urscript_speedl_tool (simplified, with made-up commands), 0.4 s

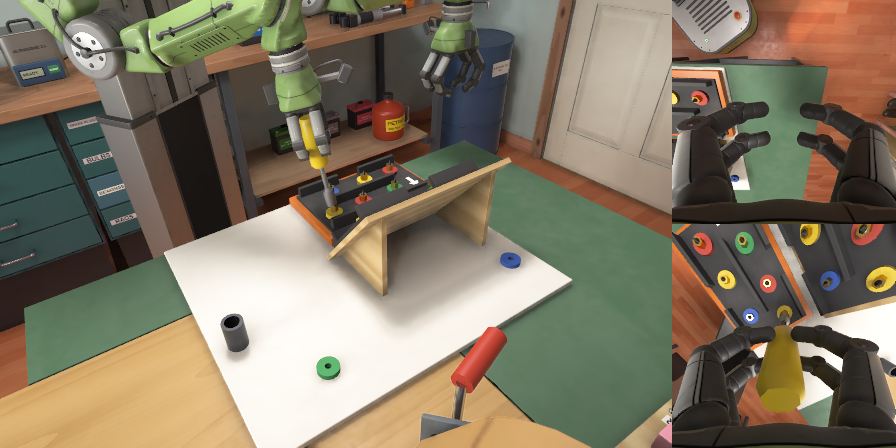R -60 366 719, 16 99 -3, 4 -4 -100, 14, tips 19 -15 130, 18 15 130, -18 14 130, -18 -16 130. L 221 372 970, 0 100 0, 86 0 51, 30, tips 18 23 131, 18 -23 131, -18 -22 130, -18 23 131. Base. Camera 529, -4 59 81, 100 7 0

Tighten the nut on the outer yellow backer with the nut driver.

right: speedl(in_tool([0.011, 0.003, 0.006, 0.01, -0.03, 0.00]), a=5)
right: rq_move(255)
right: set_thumb([0.000, 0.000, 0.000])
right: set_index([0.000, 0.000, 0.000])
right: set_middle([0.000, 0.000, 0.000])
right: set_ring([0.000, 0.000, 0.000])
left: speedl(in_tool([0.000, 0.000, 0.000, 0.00, 0.00, 0.00]), a=5)
left: rq_move(195)
left: set_thumb([0.000, 0.000, 0.000])
left: set_index([0.000, 0.000, 0.000])
left: set_middle([0.000, 0.000, 0.000])
left: set_ring([0.000, 0.000, 0.000])
set_base([0.000, 0.000, 0.000])
